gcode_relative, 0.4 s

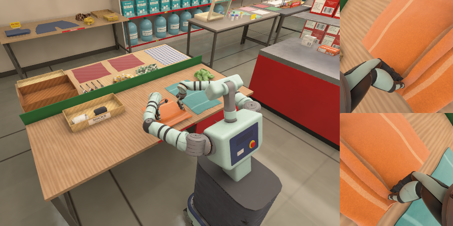R 626 -89 782, -57 0 -82, 82 0 -57, 0, tips 14 32 106, 18 43 106, 7 43 106. L 626 138 781, -56 0 -83, -83 0 56, 0, tips 13 -29 105, 18 -41 105, 6 -42 105. Base. Camera -363 749 1814, 62 -45 -64, -58 -81 0

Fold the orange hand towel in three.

T1 G91 G1 X9.4 Y0.1 Z-0.8 A0.0 B-0.4 C0.0 S0.0
T2 G91 G1 X9.5 Y0.0 Z-0.9 A0.0 B0.0 C0.0 S0.0
